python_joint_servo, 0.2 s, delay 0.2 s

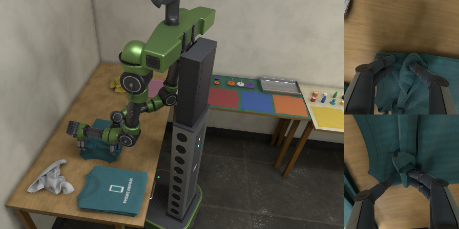R joints -53 4 83 34 -64 119, 305 167 795, 0 0 -100, 26 -97 0, 30, tips 0 -24 145, 12 23 146, -12 25 147. L joints 11 3 84 40 -80 96, 498 232 796, 0 -1 -100, 38 -93 1, 29, tips 0 24 146, 12 -22 147, -12 -22 147. Torso joints 707. Base. Camera -486 1072 2113, 32 -69 -65, -89 -45 5
right.servo_j([-0.922, 0.062, 1.448, 0.601, -1.116, 2.071])
right.gripper.move(0.030)
right.move_thumb(0.000, -0.024, 0.145)
right.move_index(0.012, 0.023, 0.146)
right.move_middle(-0.012, 0.025, 0.147)
left.servo_j([0.196, 0.053, 1.461, 0.700, -1.405, 1.683])
left.gripper.move(0.029)
left.move_thumb(0.000, 0.024, 0.146)
left.move_index(0.012, -0.022, 0.147)
left.move_middle(-0.012, -0.022, 0.147)
torso.move(0.707)
base.move(0.000, 0.000, 0.000)

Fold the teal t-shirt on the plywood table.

right.servo_j([-0.942, 0.079, 1.426, 0.596, -1.100, 2.086])
right.gripper.move(0.041)
right.move_thumb(0.000, -0.027, 0.146)
right.move_index(0.012, 0.032, 0.146)
right.move_middle(-0.012, 0.029, 0.147)
left.servo_j([0.222, 0.048, 1.465, 0.701, -1.422, 1.661])
left.gripper.move(0.041)
left.move_thumb(0.000, 0.032, 0.146)
left.move_index(0.012, -0.026, 0.147)
left.move_middle(-0.012, -0.026, 0.147)
